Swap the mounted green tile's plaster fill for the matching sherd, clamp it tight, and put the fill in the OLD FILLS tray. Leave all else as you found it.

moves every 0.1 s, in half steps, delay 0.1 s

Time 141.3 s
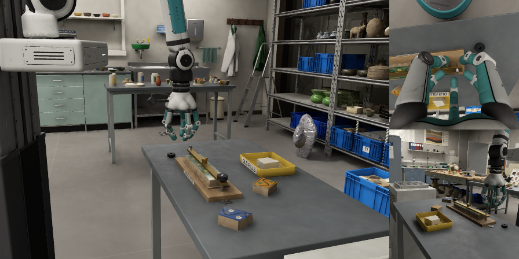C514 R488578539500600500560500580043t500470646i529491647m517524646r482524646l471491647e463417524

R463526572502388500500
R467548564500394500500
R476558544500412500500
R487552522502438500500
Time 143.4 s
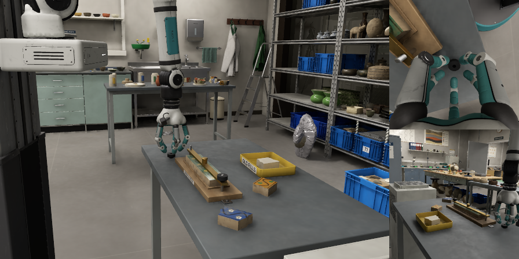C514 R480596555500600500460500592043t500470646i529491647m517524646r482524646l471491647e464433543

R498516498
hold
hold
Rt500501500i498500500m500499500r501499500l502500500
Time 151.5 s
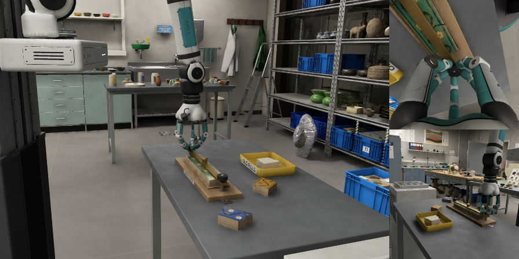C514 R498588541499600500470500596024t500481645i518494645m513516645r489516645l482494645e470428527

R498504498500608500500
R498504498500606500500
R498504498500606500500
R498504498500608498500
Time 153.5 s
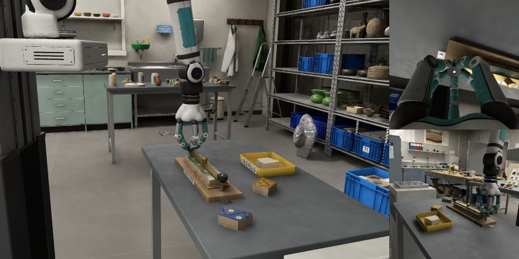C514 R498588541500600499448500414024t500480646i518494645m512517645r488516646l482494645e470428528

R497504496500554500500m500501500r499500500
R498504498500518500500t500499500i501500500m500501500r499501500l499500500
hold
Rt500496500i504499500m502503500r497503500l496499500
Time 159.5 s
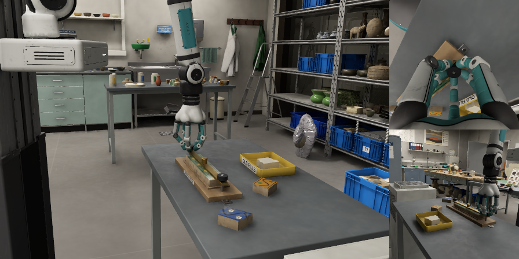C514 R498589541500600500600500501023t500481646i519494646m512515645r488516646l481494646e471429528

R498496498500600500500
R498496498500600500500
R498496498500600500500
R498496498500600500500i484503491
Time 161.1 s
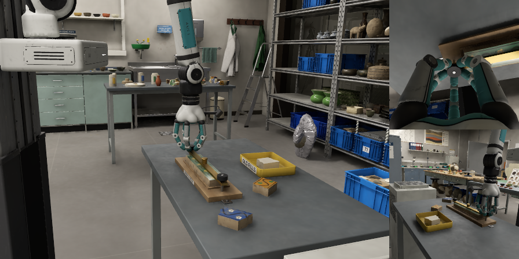C514 R498589541500600500423500437028t500478646i521493646m514517645r488517646l478494646e471429528

R500498498500468500500t500495501m502504501r497504501l496498501
R500498498500426500500i502499500
R498498498500402500500
R498498498500396500500
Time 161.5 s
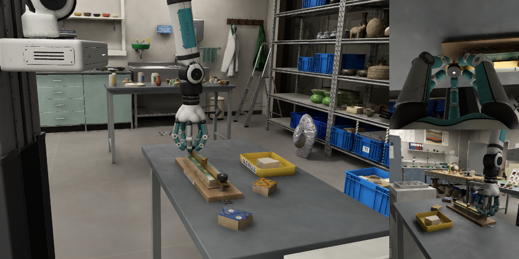C514 R498589541500600499442500418039t500472647i526492646m516522646r485522646l474491646e471429528

R498498498500396500500
R500498498500398500500r499500500
R500498498500400500500
R498498498500400500500
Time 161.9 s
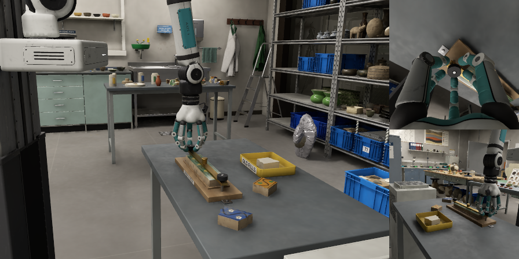C514 R498589541501600500516500401040t500472647i526491646m516522646r484522646l473491646e471429528

R498498498500400500500
R498498498500398500500
R500498498500398500500
R497498496500400500500
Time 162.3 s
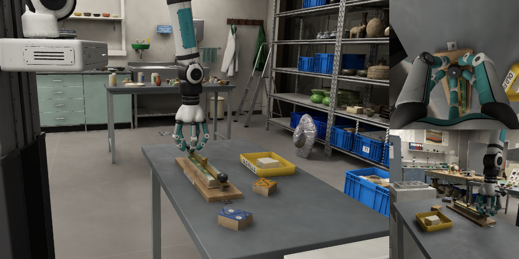C514 R498589541501600500580499439040t500472647i526491646m516522646r483522646l473491646e471429528

R497496496500400502500
R498496498500398500500
R500498500500396500500
R500498498500396500500
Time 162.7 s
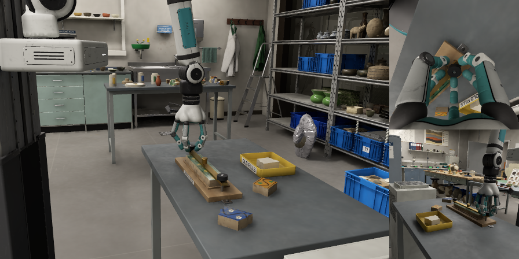C514 R498589541500600500599500511040t500472647i526491646m516522646r483522646l473491646e471429527

R500498498500396500500
R498498498500394500500
R498498498500394500500
R498498498500396500500
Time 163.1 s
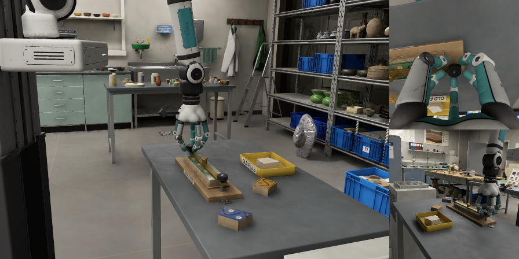C514 R498589541500600500562500578040t500472647i526491646m516522646r483522646l473491646e471429527

R498498498500396500500
R498498498500394500500
R500498498500394500500
R500498498500394500500
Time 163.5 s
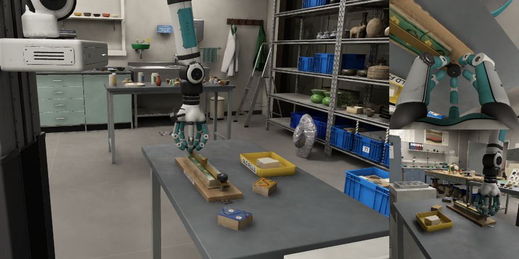C514 R498589541499600500488500599040t500472647i526491646m516522646r483522646l473491646e471429528

R498498498500396500500
R498498498500396500500
R498498498500394500500
R498498498502394500500t500502499i499500500r501499500l501501500
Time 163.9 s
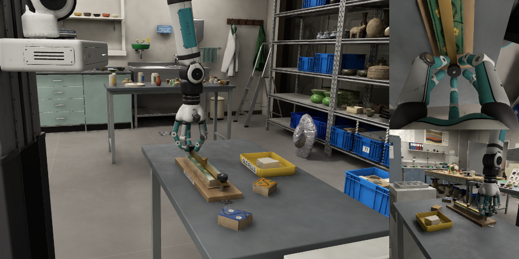C514 R498589541500600499415500553040t500472647i526491646m516522646r483522646l473491646e471429528

R498498498502396500500t500506499i496501500m497497500r503496500l505502500
R497498496500400500500t500505500i492503500m495494500r505493500l508503500
R498498498500434500500t500504500i496502500m497497500r503496500l505501500
R500498498500476500500t500504500i496502500m497496500r503496500l505502500
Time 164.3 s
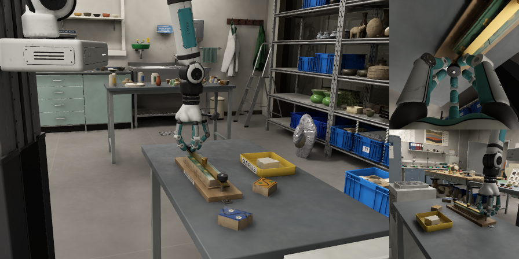C514 R498589541500600500401500487033t500476646i523492647m514520646r486519647l477493647e471429528

R500498498t500505500i499500500m498496500r502497500l504501500
Rr501500500
R498498498500506500500t500503498i494501497m497496497r504495496l506502496
R498498498500540500500t500506496i489503495m494492495r507490494l511503494
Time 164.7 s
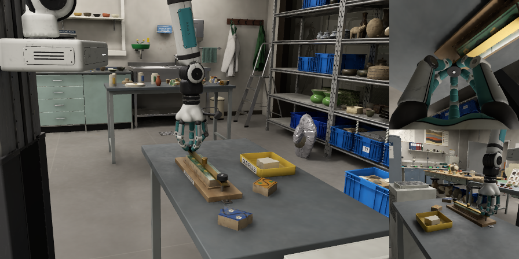C514 R498589541500600499403500477026t500479647i521493647m512517647r487518647l480494648e471429528

R498498498500580500500t500508495i487505493m493491493r508488492l513504492
R498498498500600500500i487505493m492491493
R497498496500604498500t500509495i486506492m491490493r508487492l515504492
R497496496500606498500t500511494i484507491m490488492r509485491l516504491
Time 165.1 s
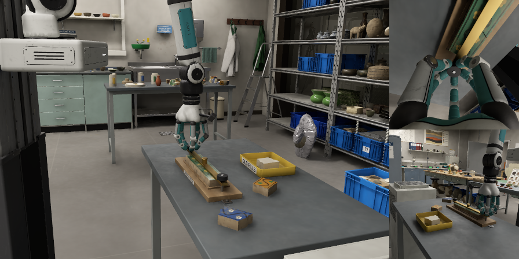C514 R498589541499600500403499526024t500480646i519493646m512515646r489516646l481494646e471429528

R498496498500606500500r510485491l517504491
R500496498500606500500l517504490
R500496498500606500500
R498496498502604500500
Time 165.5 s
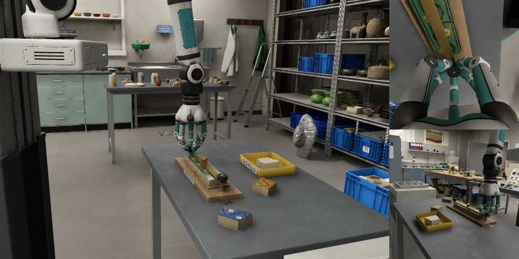C514 R498589541500600500451500587024t500480646i519494646m511515646r488516646l482494646e471429528

R497496496500604500500
R497496496500606500500
R498496498500606500500
R498496498500606500500
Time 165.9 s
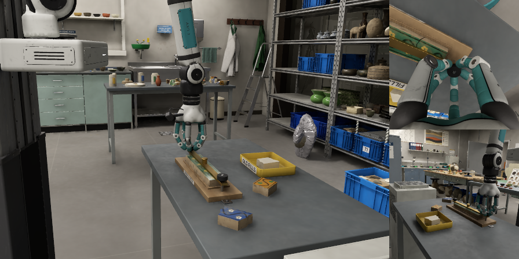C514 R498589541500600500537500593024t500480645i519494646m511516646r488516646l482494646e471429527

R498496498500604500500
R498496498500604500500
R498496498500606500500
R498496498500606500500i485508491m490488491
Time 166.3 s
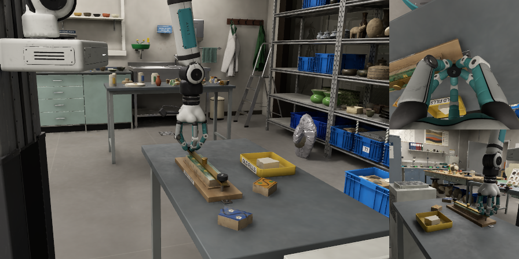C514 R498589541500600500592500539024t500480645i519494646m511516646r488516646l482494646e471429528

R498496498500602500500
R498496498500600500500
R498496498500602500500
R498496498500602500500r509484490
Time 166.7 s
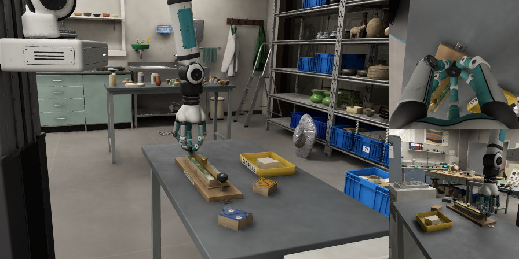C514 R498589541500600500593500464024t500480645i519494646m511516646r488516646l482494646e471429528

R498496498500600500500
R498496498500600500500
R498496498500600500500
R498496498500600498500
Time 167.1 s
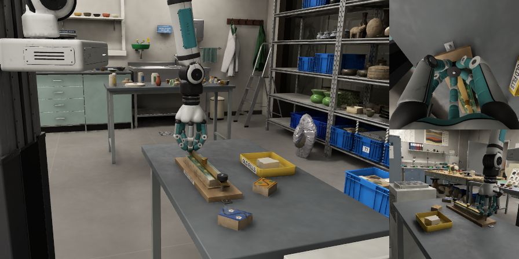C514 R498589541500600500543500410024t500480645i519494646m511516646r488516646l482494646e471429528

R498496498500602498500
R498496498502604500500
R498496498502606500500t500507496i490505494m494492495r507490494l511502494
R498496498500606500500t500502499i497501499m498498499r502498499l503501499
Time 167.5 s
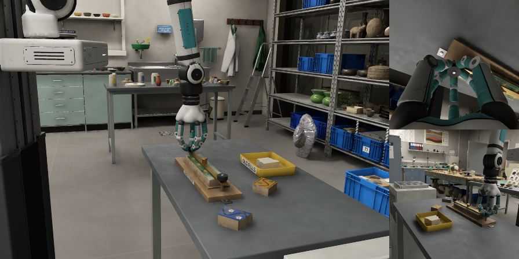C514 R498589541500600500477500403024t500480645i519494646m511516646r488516646l482494646e471429528

R498496498500594500500t500499500i501500500m500501500r500501500l499500500
R498498498500556500500m500501500r499500500
R498498498500520500500t500499500r499500500
Ri501501500m500501500r499500500l499499500
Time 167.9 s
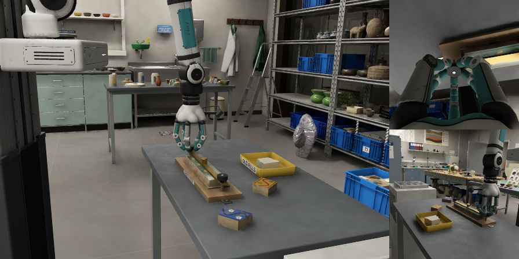C514 R498589541500600500424500436027t500478646i520493646m512517646r487518647l480494647e471429528

Rt500496499i503500499m502503499r497503499l497498499
Rt500495500i506499500m504506500r496505500l494497500
R498498498500484500500i506498500m504505500r497504500
R500498498500442500500i504499501
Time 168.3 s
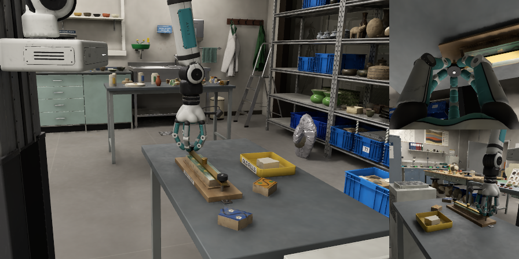C514 R498589541500600500423499436035t500474646i524492646m514520646r484521646l476492646e471429528

R500498498500408500500r500501500
R498498498500398500500t500499501r500501500
R498498498502396500500m500500501
R498498498502396500500
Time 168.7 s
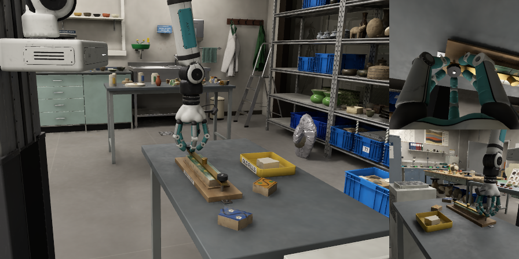C514 R498589541500600499479499402039t500472646i527492647m516523646r484522647l474491646e471429528

R499498496500396500500
R500496498500396500500
R498498498500398500500
R498498498500400500500
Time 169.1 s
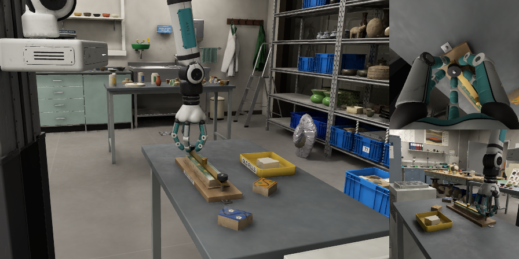C514 R498589541500600500554500416040t500472647i527492647m516523647r484523647l474491646e471429528

R498498498500400500500
R500498498502400500500
R500498498502398500500
R498498498500396500500
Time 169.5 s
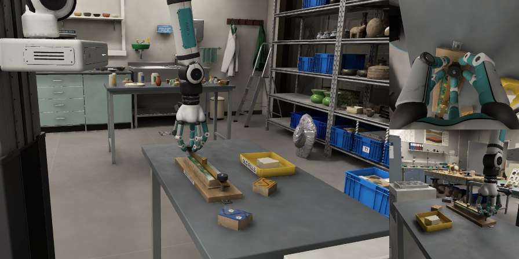C514 R498589541500600500597500476040t500472647i527492647m516523647r484523647l474491646e471429527

R498498498500394500500
R498498498500394500500
R500498498500396500500
R500498498500396500500t500503500i497501500m498497500r502498500l502501500
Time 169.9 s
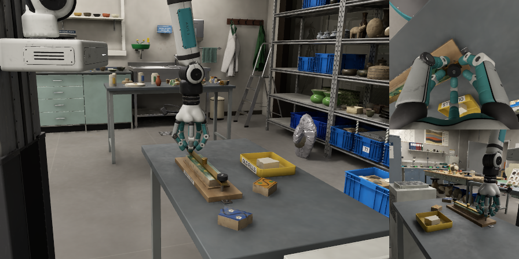C514 R498589541500600500590500544040t500472647i527492647m516523647r484523647l474491646e471429527

R498498498500396500500t500505500i495501500m497495500r504495500l506502500
R498498498500408500500t500506500i495501500m497495500r503496500l504502500
R498496498500448500500t500506500i495501500m496495500r503496500l505502500
R498498498500484500500t500505500i495502500m496495500r503496500l505502500
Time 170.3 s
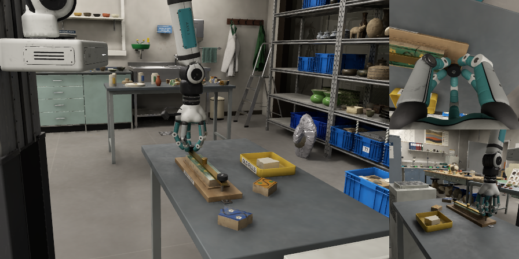C514 R498589541499600500531500595030t500477647i523493647m514519647r486519647l478493647e471429527

R497498496t500504500i495502500r503496500
Rt500503498i495502498m497496497r503496498l505501498
R498498498500514500500t500508496i490503494m493490493r506491494l510503494
R498500498500552500500t500507496
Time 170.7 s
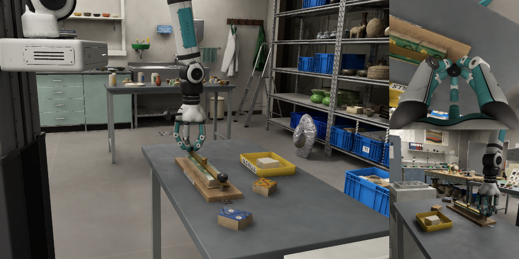C514 R498589541499600500529500596025t500480647i520494648m512517648r488517647l479494647e471429527

R498498498500588500500t500508496i490503494r506491494l511503494
R498496498500602498500t500508495m492491493r506491494l512503494
R498496498500604498500t500509495i489504493m491490492r507490493l513503493
R498496498502606500500t500510494i487504492m489488491r508488492l515503491
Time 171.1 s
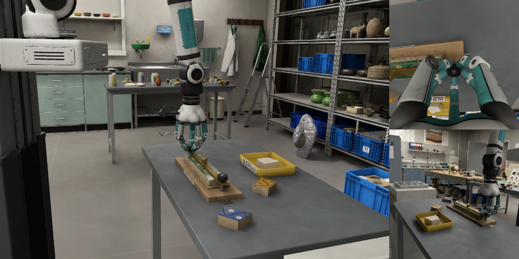C514 R498589541500600500581500559023t500481646i519494646m512515646r489517646l480494646e471429528

R500496498502606500500t500511494i485505491m488487490r509486491l517503490
R500496498500606500500
R498496498500600500500t500510495i487504493m489489492r507488493l514503493
R498496498500586500500t500507496i490503495m491491494r505491495l511502495
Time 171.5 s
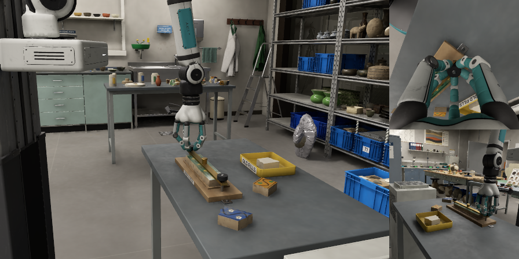C514 R498589541500600500600500493023t500481646i519494646m512515646r489516646l481494646e471429528

R498496498500574500500
R498496498500568500500l512501494
R498496498500566500500t500508496i490504495m490491493r505490494
R498496498500566500500m489491493
